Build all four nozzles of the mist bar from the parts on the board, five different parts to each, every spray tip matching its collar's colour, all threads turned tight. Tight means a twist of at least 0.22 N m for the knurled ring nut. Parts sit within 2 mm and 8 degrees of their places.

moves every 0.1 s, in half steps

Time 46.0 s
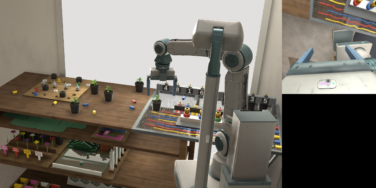C523 R532673659499600500600501506110e602607606

hold
R500496500
R500488500e500488500
R500474500e500474500
R500462500e500462500
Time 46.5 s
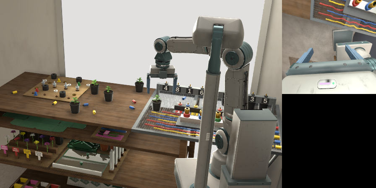C523 R532669659499600500600501506110e602605606

R500452500e500458500
R500446500e501456498
R500452500e501456498
R500458500e500456500
R500456500e500456500
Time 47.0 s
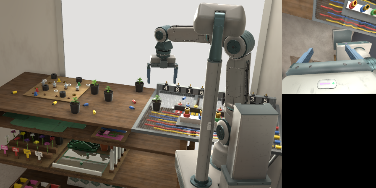C523 R532657659499600500600501506110e602594606

R502454501e500456500
R502456501e500456500
R500458500e500456500
R500458500e500456500
R500460500e500456500
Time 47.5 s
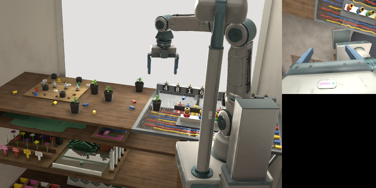C523 R532645659499600500600501506110e602582606

R500458500e500456500
R500456500e500456500
R500454500e502456501
R500458500e502456501
R500466500e500456500
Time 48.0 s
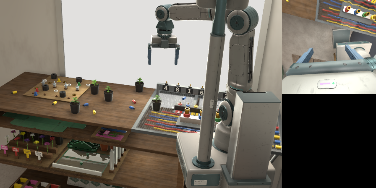C523 R532634659499600500600501506110e602571606

R502478501e500466500
hold
hold
R500498500
hold
